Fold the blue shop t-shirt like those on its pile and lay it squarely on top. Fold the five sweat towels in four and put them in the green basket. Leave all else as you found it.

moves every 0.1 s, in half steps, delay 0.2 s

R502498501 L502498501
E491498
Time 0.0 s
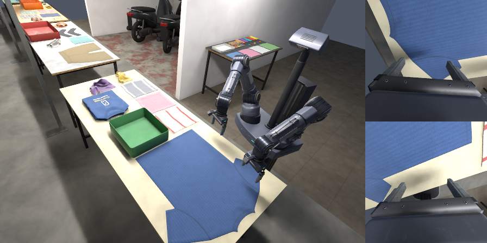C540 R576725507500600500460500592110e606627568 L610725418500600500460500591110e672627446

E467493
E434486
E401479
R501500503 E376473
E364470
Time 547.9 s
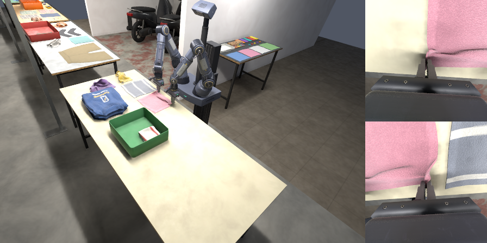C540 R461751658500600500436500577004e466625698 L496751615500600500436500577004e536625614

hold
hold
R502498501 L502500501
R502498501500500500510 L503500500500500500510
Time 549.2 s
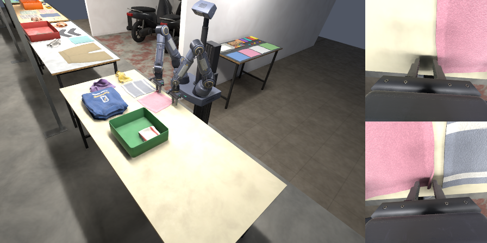C540 R461754662500600500436500577034e466626698 L501754614500600500436500577034e536625613

hold
hold
R502496501 L502492501
R500490503 L502482501
R499484504 L503468500
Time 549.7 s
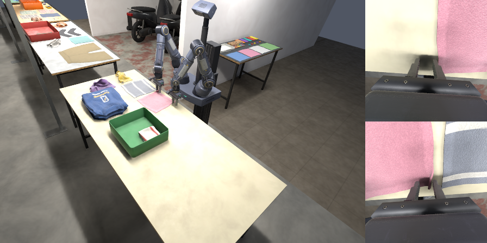C540 R461754662500600500436500577034e466626698 L501754614500600500436500577034e536625613

R499478504 L504458498500502500500
R500472503 L504456495500512500500
R499468502 L502462491500522500503
R500466500 L497466487500528500500
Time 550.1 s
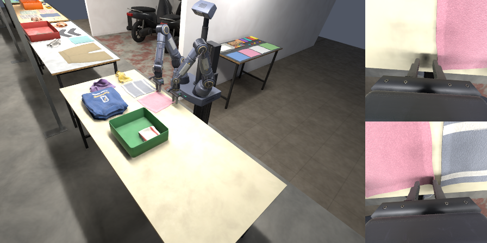C540 R460751663500600500436500577034e467624702 L501748614500600500436500577034e543622613

R500466500500500500504 L493466484500532500505
R503466500 L487466479500532500500
R504468498500500500506 L483468476500532500500
R504468498 L479468472500532500500
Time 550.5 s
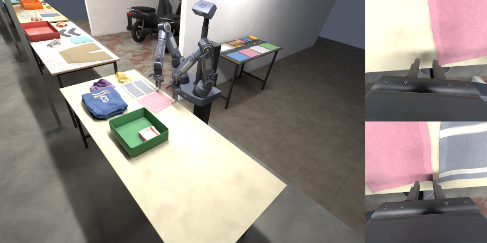C540 R460744663500600500436500577034e470622708 L500740611500600500452500588039e550621611

R504468498 L476466467500532500503
R505468497 L472466464500532500500
R505468497500500500503 L471470463500530500500
R505470497 L471472463500528500500
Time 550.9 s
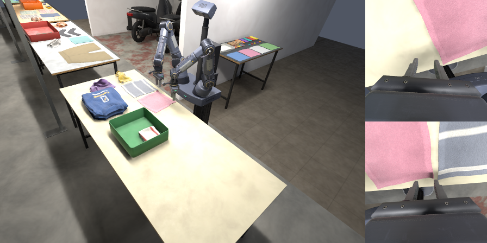C540 R461737662500600500436500577040e473621714 L496733605500600500475500597042e553621608

R505476497 L474476468498524499500
R505484497 L482484478499518502500
R503488497 L490490487499510502500
L497494495500504500500
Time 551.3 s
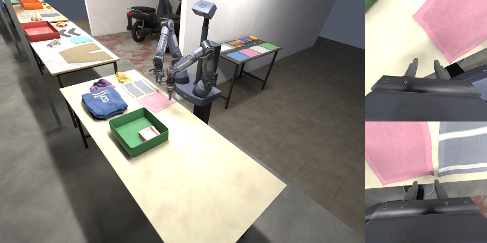C540 R461731661500600500436500577043e476620717 L490727597500600500495500600042e552622605

L498498499
hold
hold
hold
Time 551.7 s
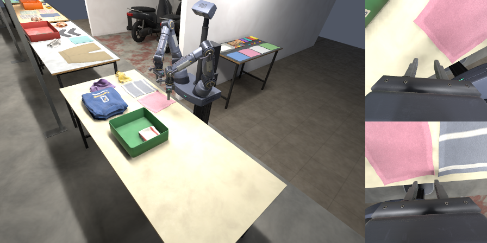C540 R462730661500600500436500577043e477620718 L488726595500600500500500600042e552623604

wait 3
L503500503
hold
L502498501
hold
R503500500 L497498500500498500500
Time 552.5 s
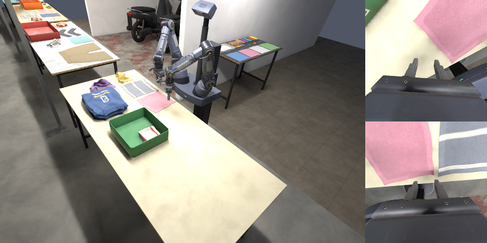C540 R462730661500600500436500577043e477620718 L488726595500600500500500600042e552623604

R507500498500498500500 L489500501500494500500
R511502493 L476502501500490500500
R515506489500496500500 L462502499499482502500
R520510485500494500500 L447506498499476502500
R522512482500494500500 L436508499500470500500
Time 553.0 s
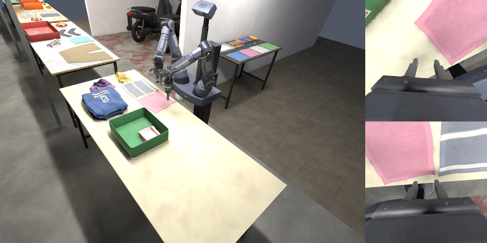C540 R463730660500600500435500576043e476620717 L485726595500600500496500600042e549624604

R524516481500494500500 L433512502500468500500
R522516479500492500500 L434516505500466500500
R522518482500492500500 L440518507499466502500
R521520481497492500500 L441518511499466502500
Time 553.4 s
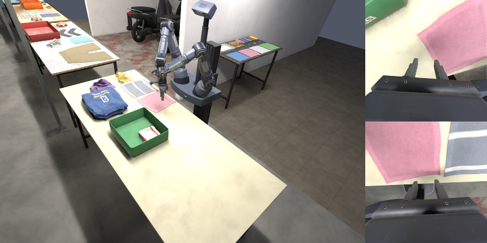C540 R466732657500600500433500574043e475620712 L474728595500600500479500598042e538627604

R521522484497494500500 L443520515499466502500
R518522484500494500500 L445524517500466500500
R517524486500494500500 L447530521502468501500
R517526486500494500500 L448536525500470503500
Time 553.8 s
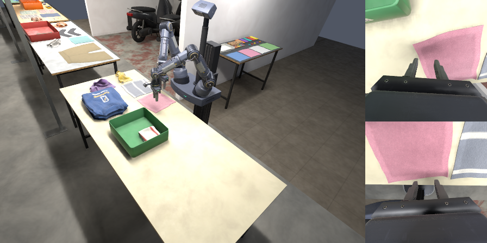C540 R471737652500600500428500570043e473621705 L459733596501600500452501588042e525633607

R516526487500496500500 L453540526499474502500
R513528487500496500500 L456542528500476500500
R512526489500496500500 L461542528500476500500
R510522490500496500500 L470538524499480502500
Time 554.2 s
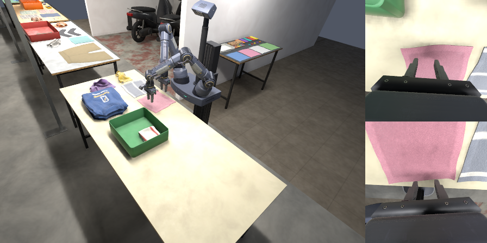C540 R474743649500600500425500567043e472623697 L448740601500600500434500575042e514640611

R507514495 L483526517499488502500
L494510508
L500500503502498501500
hold
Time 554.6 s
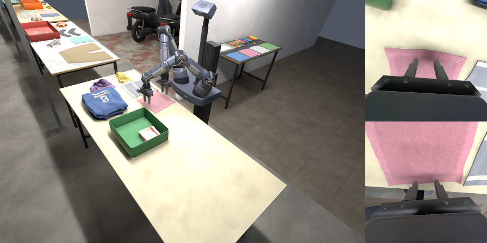C540 R476748647500600500424500565043e471625691 L441748606501600500424501565042e507647615

R502500501500498500500
hold
hold
R503504500e493504496 L502504501
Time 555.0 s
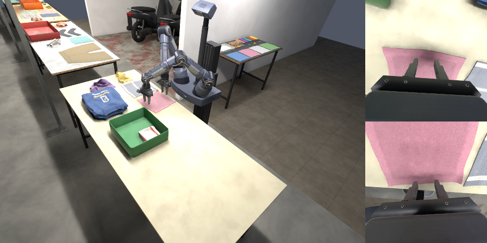C540 R476748647500600500424500565043e471625691 L441748606500600500423500564042e506647615

R503510500e490508490 L502510501
R502516501 L500516500
R502518501 L503516500
R503518500 L503516500
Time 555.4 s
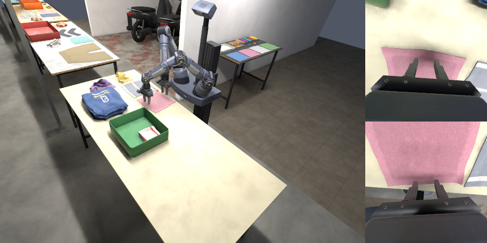C540 R476749647500600500423500564043e470625690 L441750606500600500423500564042e506648615

R503518500 L502518501
R502516501 L502518501
R502514501 L500516500
R502514501 L503512500
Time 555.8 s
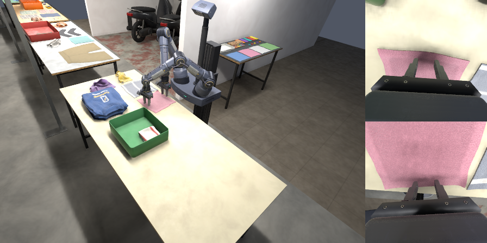C540 R476754647500600500423500564043e470627686 L441754606500600500423500564042e505650615

R502512501 L503510500
R502510501 L502508501
R503508500 L502508501
hold
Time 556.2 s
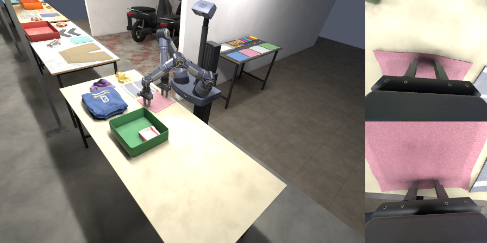C540 R476757647500600500423500564043e469629683 L441757606500600500423500564042e504651615

hold
R502504501500500500496 L502504501500500500497
hold
hold
hold
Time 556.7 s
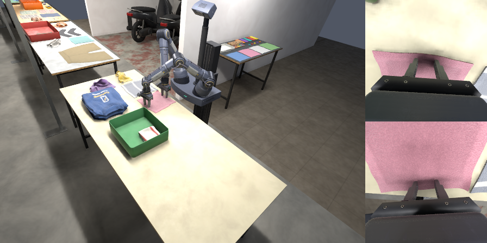C540 R476757647500600500423500564043e470629682 L441757606500600500423500564042e503652615

hold
hold
R502504501500500500496 L503504500500500500497
hold
R502504501500500500496 L503506500500500500495
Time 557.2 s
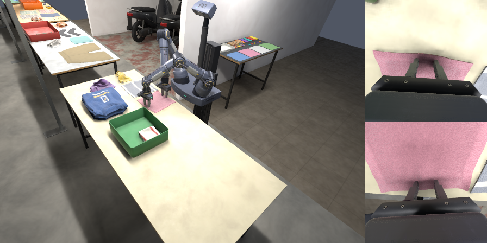C540 R476757647500600500423500564039e470629682 L441757606500600500423500564039e503652615

hold
R502504501500502500496 L502504501500500500497
hold
R502504501500500500495 L502506501498500499495
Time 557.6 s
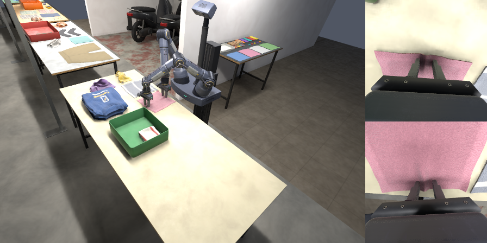C540 R476757647500600500423500564032e470629682 L441757606500600500423500564032e503652615

hold
hold
R502504501500500500496 L504506501500500500497
hold
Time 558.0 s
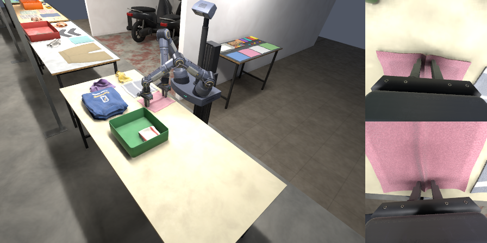C540 R476757647500600500423500564025e470629682 L441757606500600500423500564025e503652615

hold
hold
R502504501500500500496 L504506501501500498495
hold
